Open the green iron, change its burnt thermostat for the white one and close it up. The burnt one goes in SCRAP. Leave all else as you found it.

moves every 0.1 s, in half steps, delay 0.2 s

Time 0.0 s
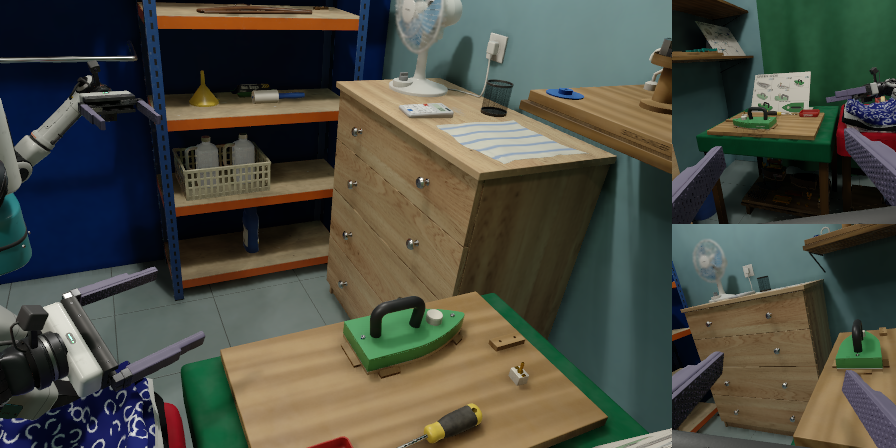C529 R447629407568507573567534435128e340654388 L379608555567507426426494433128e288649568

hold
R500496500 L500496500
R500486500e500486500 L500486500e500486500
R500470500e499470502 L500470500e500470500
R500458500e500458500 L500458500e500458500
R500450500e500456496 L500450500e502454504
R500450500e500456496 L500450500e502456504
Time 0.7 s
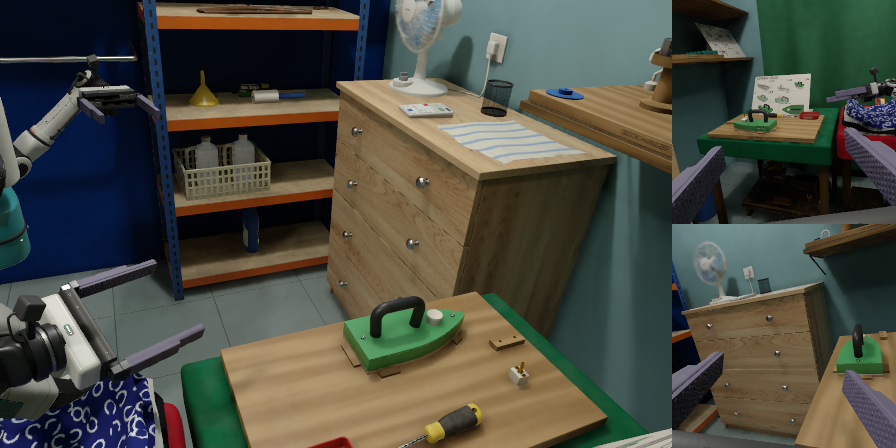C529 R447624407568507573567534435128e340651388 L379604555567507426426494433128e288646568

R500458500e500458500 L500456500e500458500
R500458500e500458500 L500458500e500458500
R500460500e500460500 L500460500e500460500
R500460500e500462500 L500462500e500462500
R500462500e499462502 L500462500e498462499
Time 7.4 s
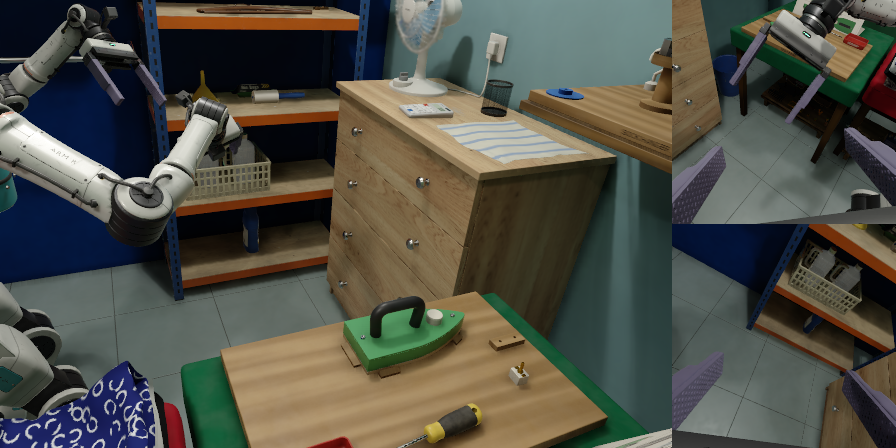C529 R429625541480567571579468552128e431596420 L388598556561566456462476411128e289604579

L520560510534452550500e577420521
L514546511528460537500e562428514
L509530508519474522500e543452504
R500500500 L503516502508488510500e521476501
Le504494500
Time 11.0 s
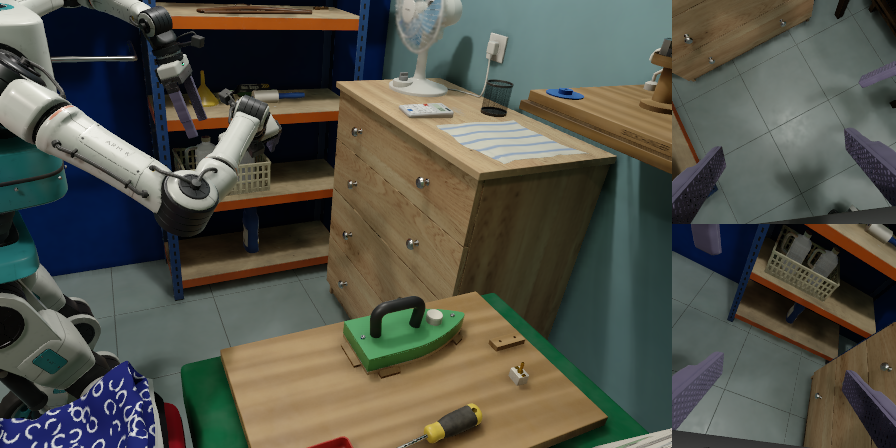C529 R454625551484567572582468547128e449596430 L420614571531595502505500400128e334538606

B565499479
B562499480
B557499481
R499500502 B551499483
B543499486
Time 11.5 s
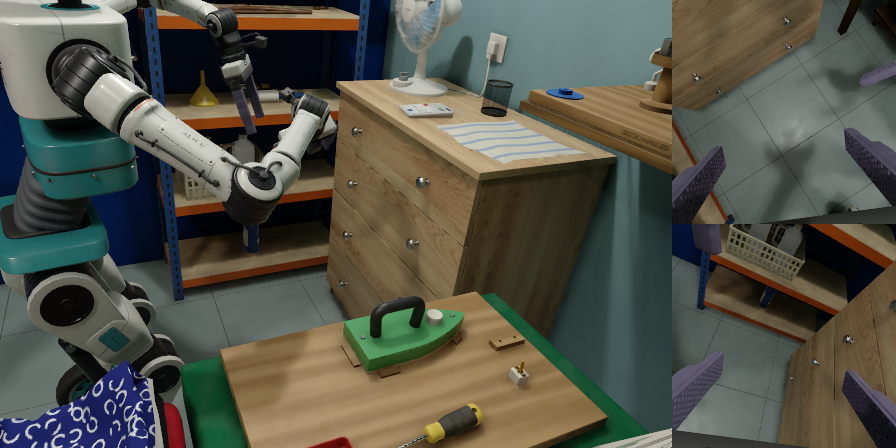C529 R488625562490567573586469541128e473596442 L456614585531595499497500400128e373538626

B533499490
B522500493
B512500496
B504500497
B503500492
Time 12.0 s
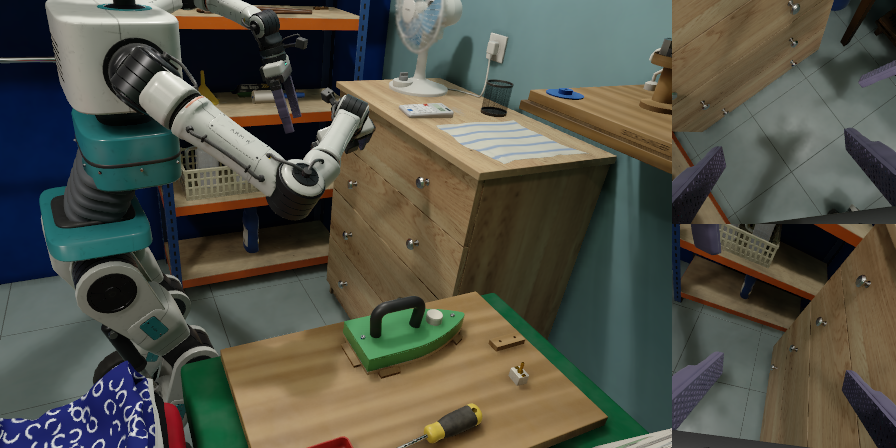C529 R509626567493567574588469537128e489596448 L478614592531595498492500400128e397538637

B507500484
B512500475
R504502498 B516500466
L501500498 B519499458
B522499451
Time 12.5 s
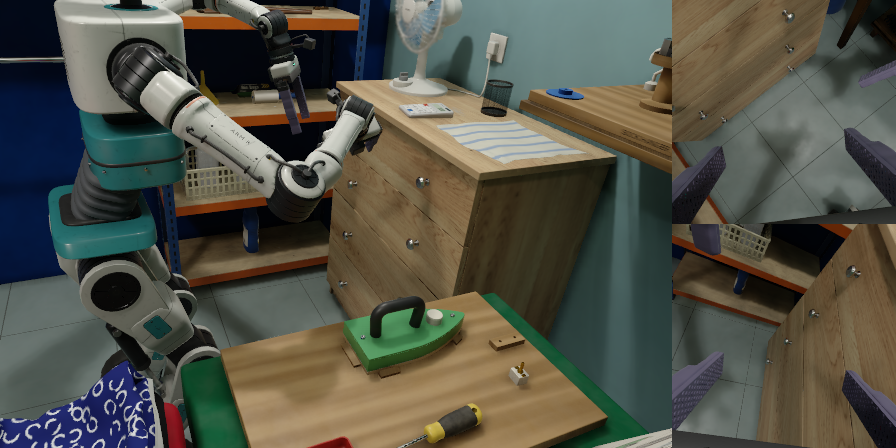C529 R515625563497567574589468532128e489596445 L485614589531595496488500401128e406538638

B525499444
B528498438
B530498433
R499500497 L502500497 B532498428
R499500497 L501500498500502500500 B534498424
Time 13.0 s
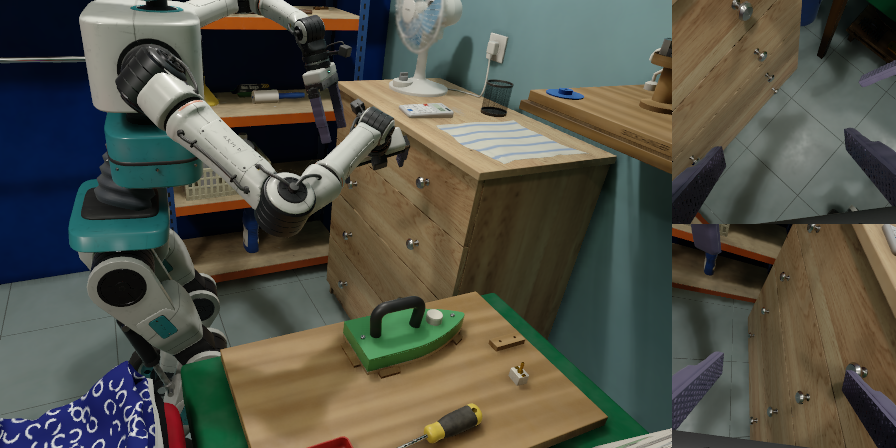C529 R533625541511567573594468514128e485596430 L509614573529595490468500405128e442538636

B535497422
B535497420
B536497419
R500500500498500499500 B536498419
B536498420
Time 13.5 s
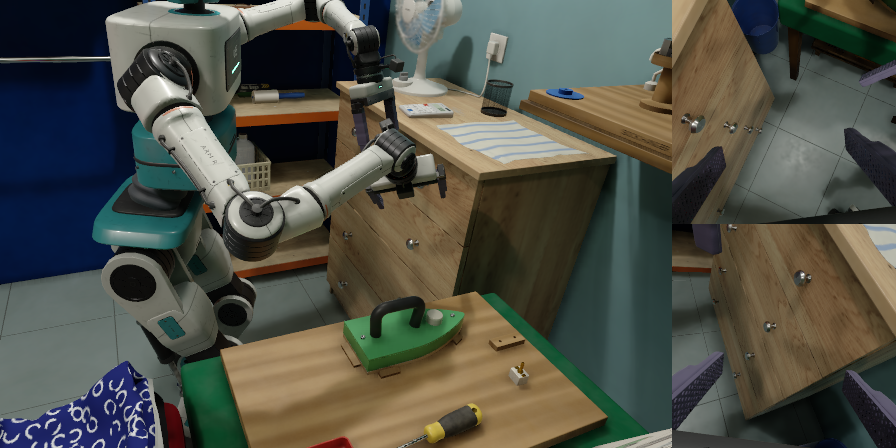C529 R552625503532567567594468487128e474596411 L539614541525595482442500419128e492538621

R500500500500500500500 B535497421
B533497424
B531498428
R499500502 B530498433
B528498438
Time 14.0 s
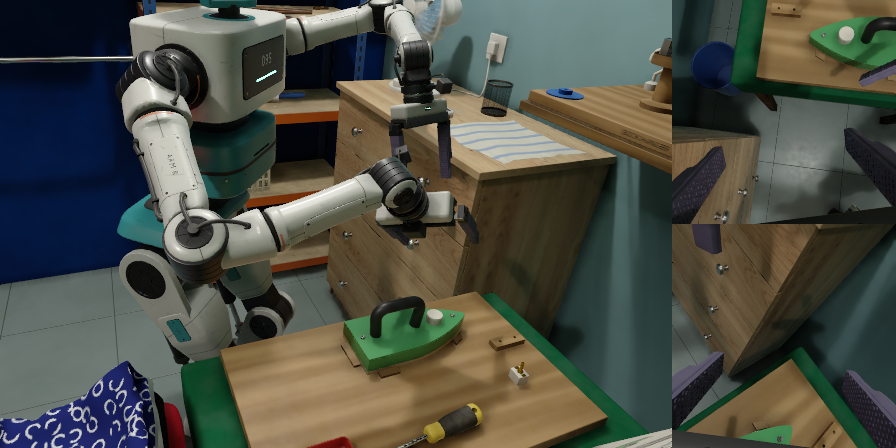C529 R560625460551567554586468459128e457596396 L558614500518595476420500440128e537538590

B525499445
B521499451
R501498503 B518499459
B515500467
L502500501 B511500475
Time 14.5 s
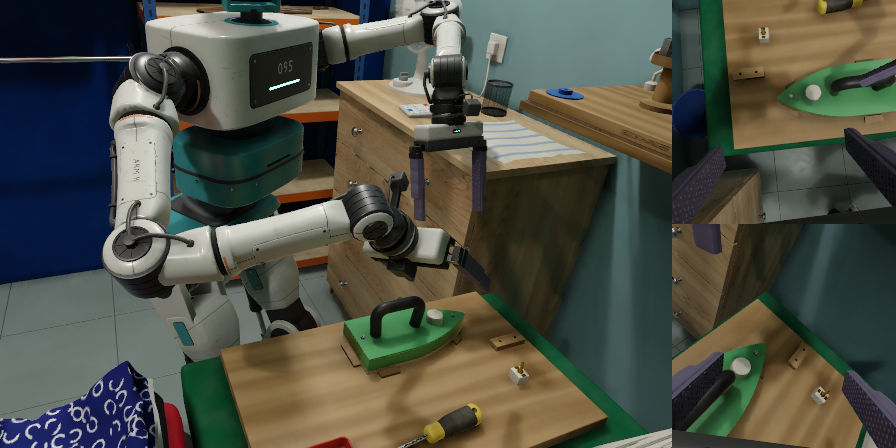C529 R556625427562567541574468441128e442596388 L563614466512595472409500459128e564538559

R501500503 L501500503 B507500483
R501500503 L500500504500498500500 B504500492
hold
L502500501
hold
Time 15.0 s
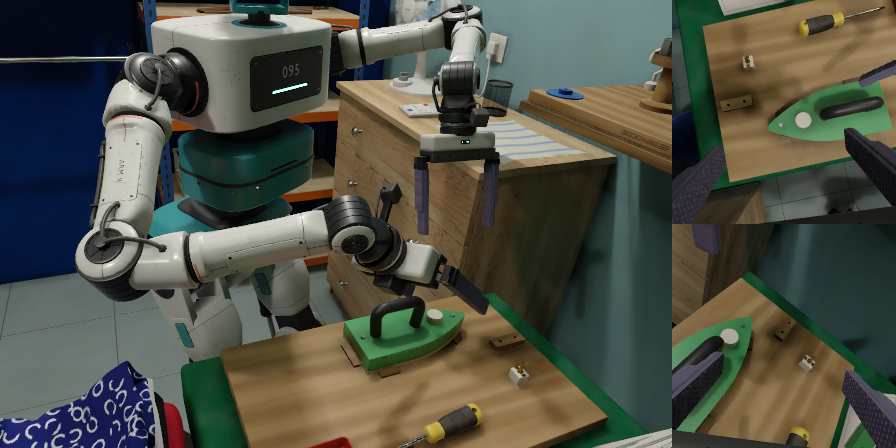C529 R553625415565567536569468435128e436596386 L564614454510595471406500467128e572538546

hold
hold
hold
R516512501502506504460
R538528500506514509460
R565548501509522515460
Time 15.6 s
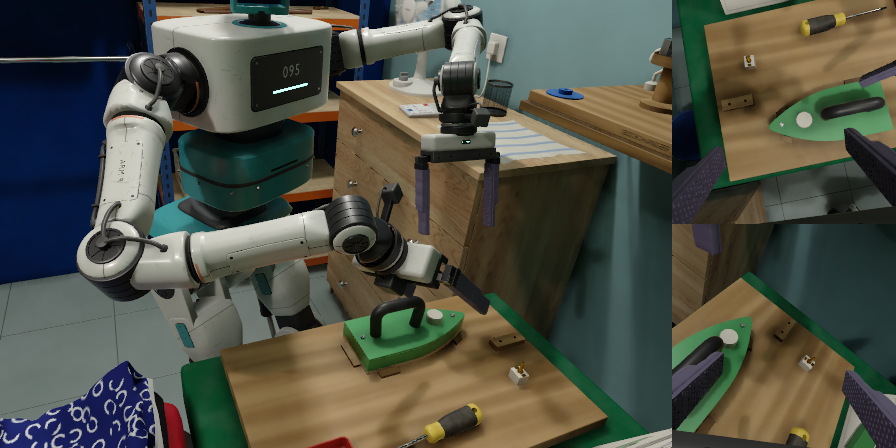C529 R554625416565567536569468435128e437596386 L564614454510595471406500467128e572538546

R587564498513530520500
R596572497515536521500
R598574499513538520500
R598572499511538519500
R591566499510536518460
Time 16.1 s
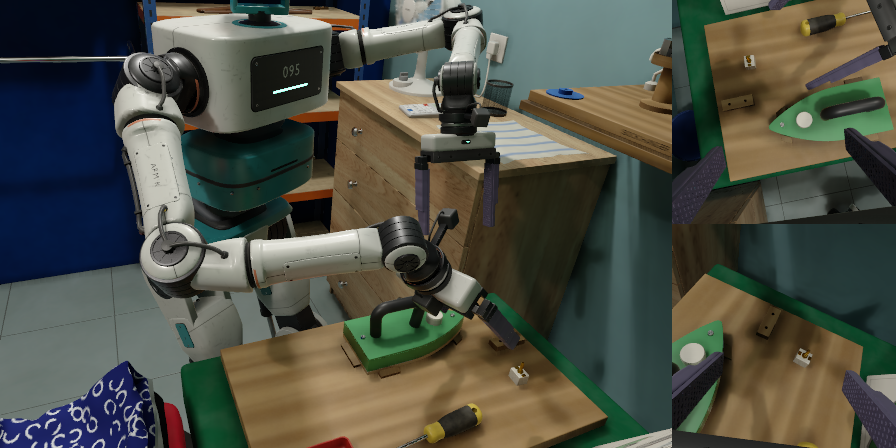C529 R572639415561574530556486419128e456599394 L564614454510595471406500467128e572538546

R567548500507528512460
R539528499501518506461
R519512496499510502500
R507504497
hold
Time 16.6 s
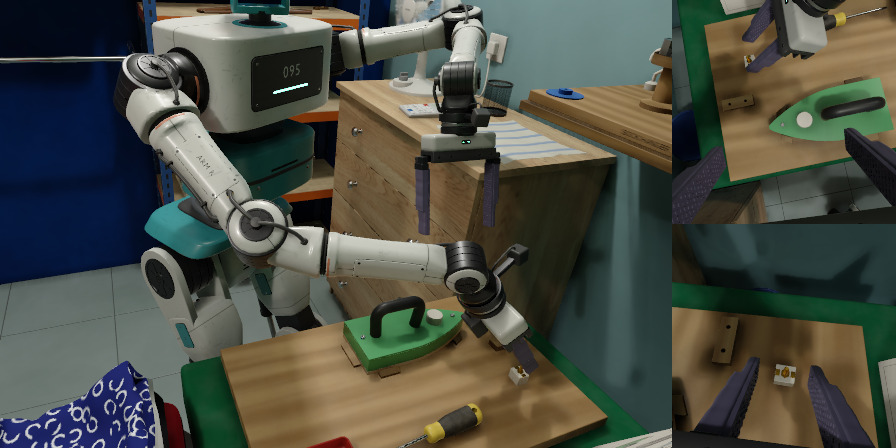C529 R592654416557580521534500406045e479596409 L564614454510595471406500467128e572538546

hold
R503506499
R504512500
R508524503
R510534504
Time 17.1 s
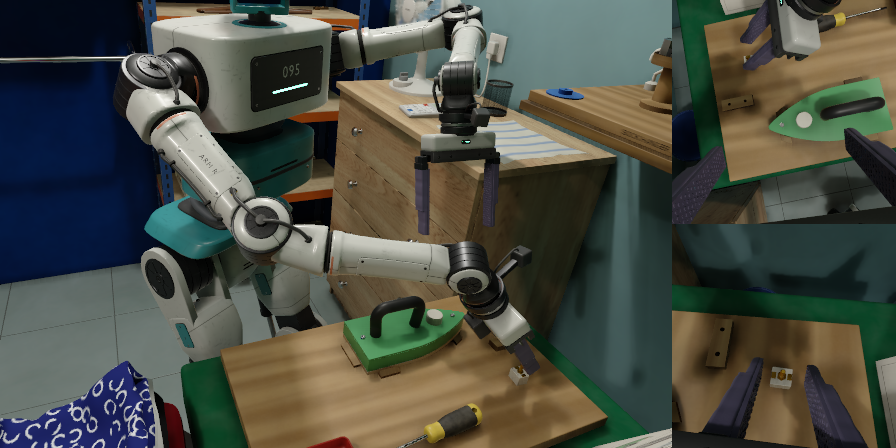C529 R593655415557580519532500405045e480596410 L564614454510595471406500467128e572538546

R511534505
R509528501500500500460
R506518502500500500460
R502508501500500500460
R501502498500500500460
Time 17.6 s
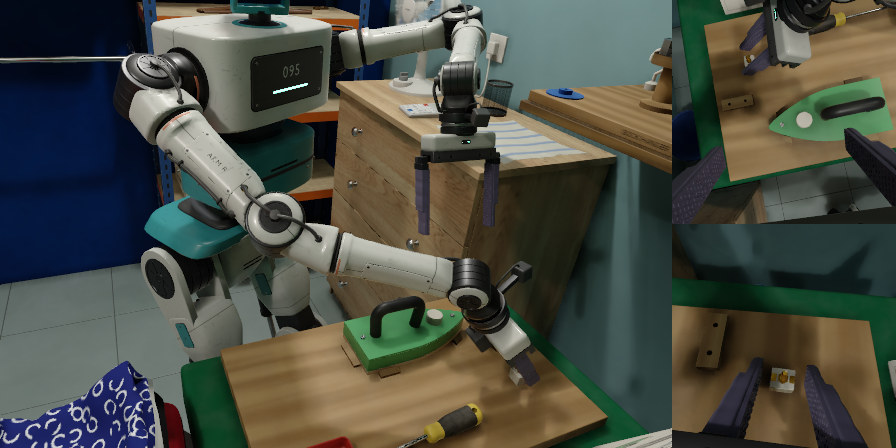C529 R595663416557580520532500405045e484595416 L564614454510595471406500467128e572538546

R500502500500500500475
R500500500
hold
hold
hold
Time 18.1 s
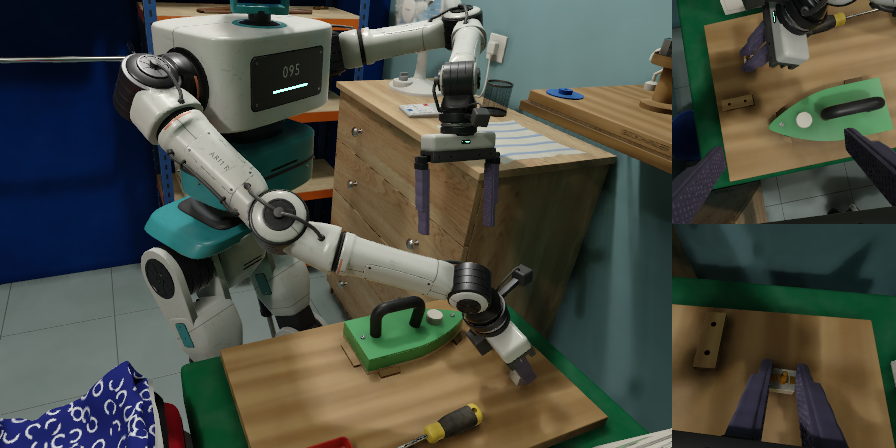C529 R596664416557580520532500405025e485595417 L564614454510595471406500467128e572538546

hold
R498478499
R492458497500496500500
R467464493500480500500
R437482488500464500500
R407498479502446501500
R384506474502434501500
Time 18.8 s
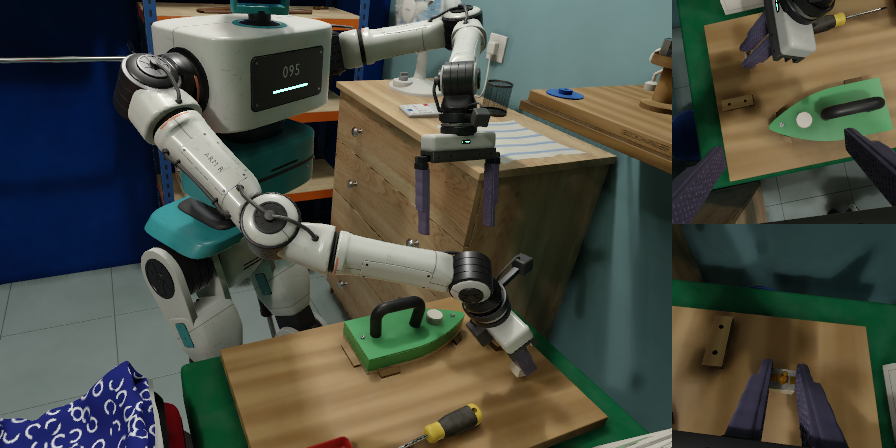C529 R593658416556580522538500407025e481595411 L564614454510595471406500467128e572538546

R375508473503428499500
R372508473502426501500
R370506469502428501500
R371506468502430501500
R385506472502436501500
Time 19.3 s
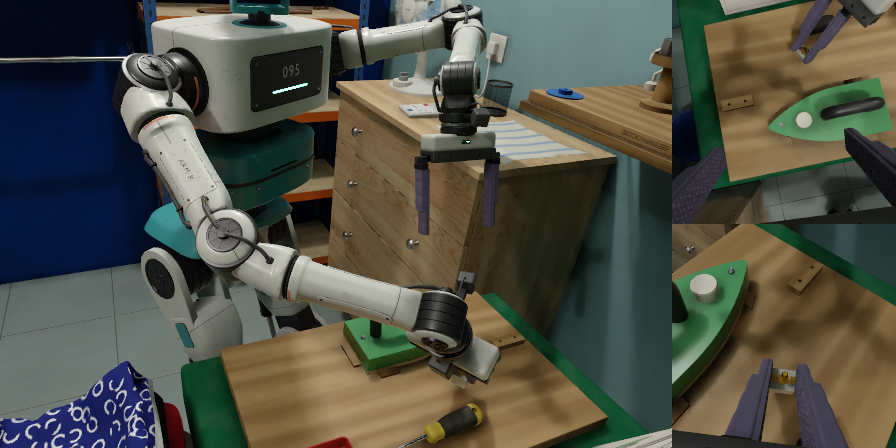C529 R563659408534580549583499444025e469596400 L564614454510595471406500467128e572538546

R406504476499446502500
R440504486499466502500
R474502493500484500500
hold
hold
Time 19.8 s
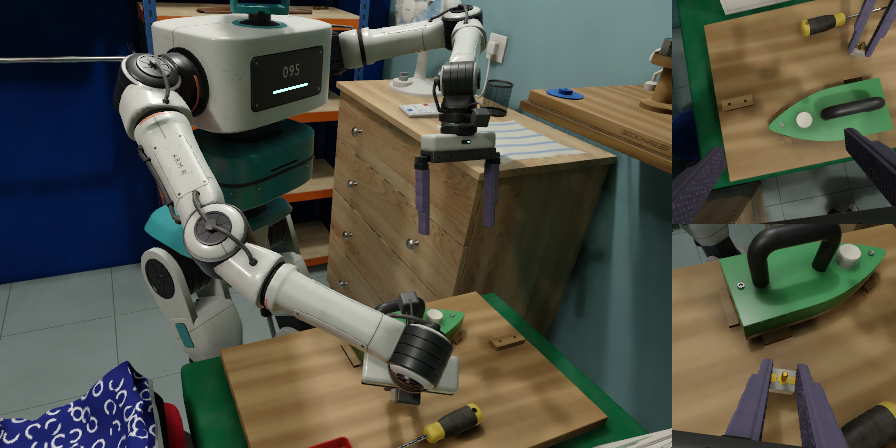C529 R536661401506580560600500491025e467592396 L564614454510595471406500467128e572538546

R499504502501500503500
R499508502
R500512500
R500516500500500500520
R500514500
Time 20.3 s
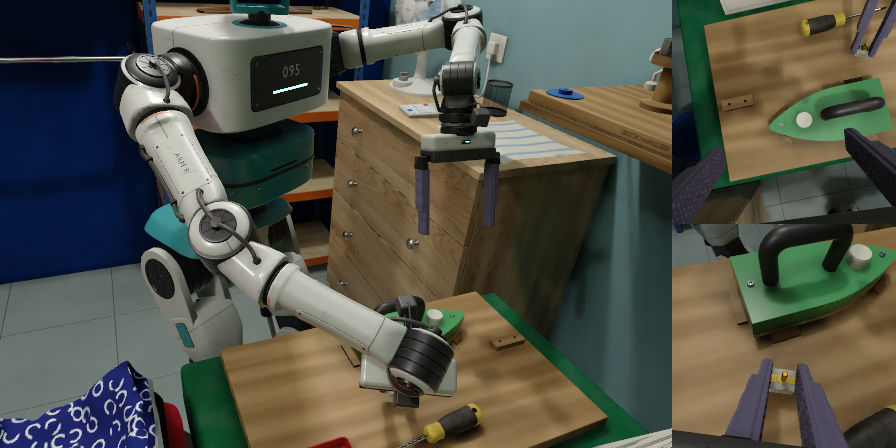C529 R535662401503580560600501494025e469592397 L564614454510595471406500467128e572538546

R500508500
hold
hold
hold
R500486496
R501468491500502500500
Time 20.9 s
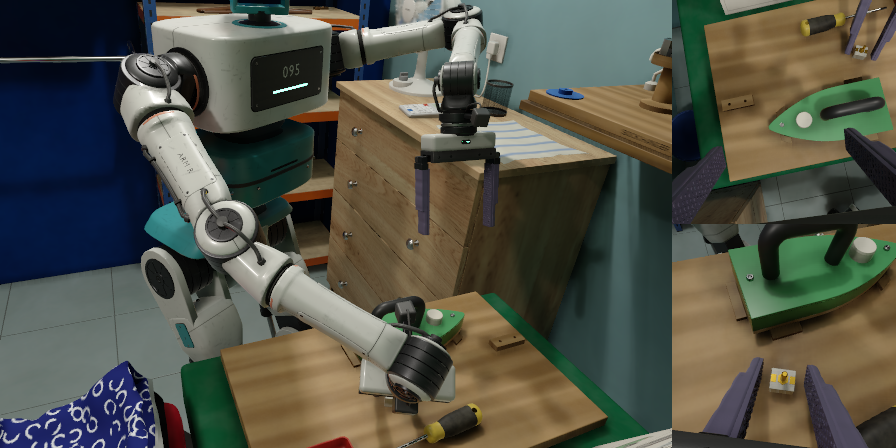C529 R535664401503580560600501494045e470592398 L564614454510595471406500467128e572538546

R505450484498510499500
R512446477499522497507
R531468470502552494500e439520473
R550494463505580492500e412544482
R558508457513596487500
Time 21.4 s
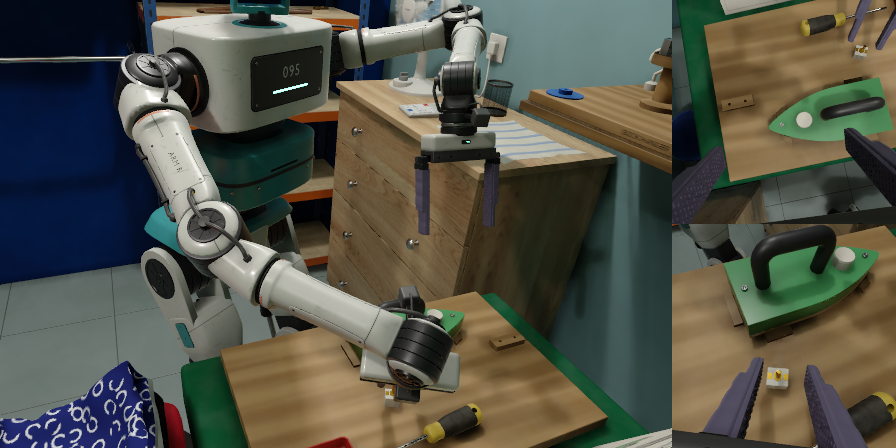C529 R536655398509580559599500485045e465590393 L564614454510595471406500467128e572538546

R562510454521600482500
R551508461522584481500
R535506470521560482500
R521504482512532489500
hold
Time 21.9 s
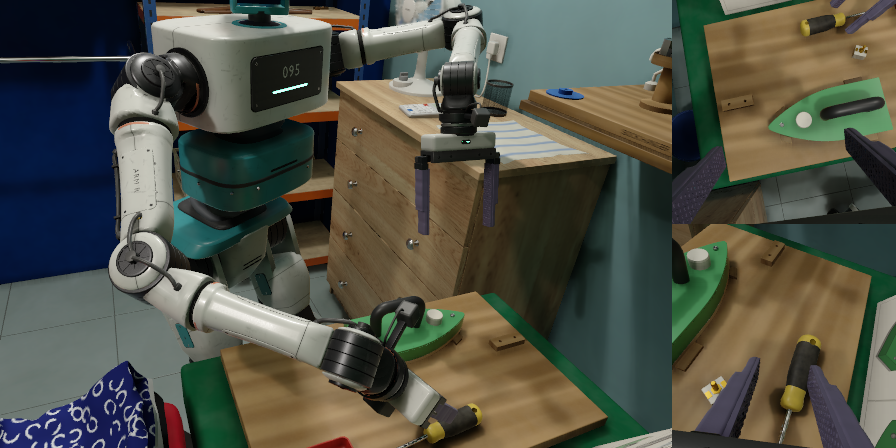C529 R551655387560570540558498418052e442603391 L564614454510595471406500467128e572538546

R503500499501502498500
hold
hold
hold
R503508499
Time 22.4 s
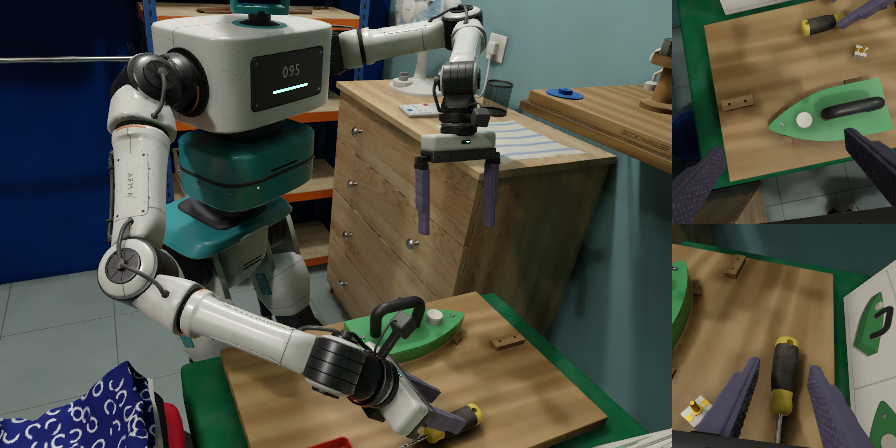C529 R553656385568564535545500411052e439606393 L564614454510595471406500467128e572538546

R507516500499498502500
R511526502
R511534505
R510534504
R508528503500500500460
